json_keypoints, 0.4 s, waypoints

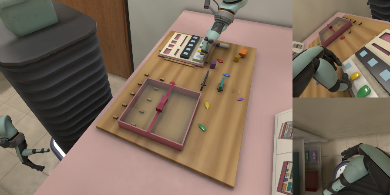R 136 -235 552, 67 57 -47, -5 -60 -80, 81, tips 13 -10 103, 18 89 104, 3 90 105. L 410 398 853, -17 -7 -98, -28 96 -2, 12, tips 14 -22 91, 14 -56 91, 5 -37 62. Base. Camera 661 -176 1255, -47 48 -74, 74 68 -2
{"right": {"points": [54.9, -304.1, 608.1, 138.1, -205.3, 591.8, 132.9, -265.5, 511.4], "thumb": [12.7, -10.5, 103.3], "index": [17.8, 89.1, 104.2], "middle": [3.4, 89.7, 105.3]}, "left": {"points": [431.1, 406.8, 971.0, 405.5, 413.6, 852.9, 414.7, 382.6, 853.5], "thumb": [14.1, -21.7, 90.9], "index": [14.4, -56.5, 91.4], "middle": [4.8, -36.9, 61.7]}, "base": [0.0, 0.0, 0.000]}

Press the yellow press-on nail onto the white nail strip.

{"right": {"points": [54.8, -304.2, 608.1, 137.9, -205.4, 591.9, 132.8, -265.5, 511.4], "thumb": [12.6, -10.3, 103.3], "index": [17.8, 89.0, 104.3], "middle": [3.4, 89.6, 105.3]}, "left": {"points": [416.6, 403.3, 962.0, 391.0, 410.1, 843.8, 400.2, 379.2, 844.4], "thumb": [13.9, -21.5, 90.8], "index": [14.4, -56.3, 91.4], "middle": [4.8, -36.9, 61.5]}}
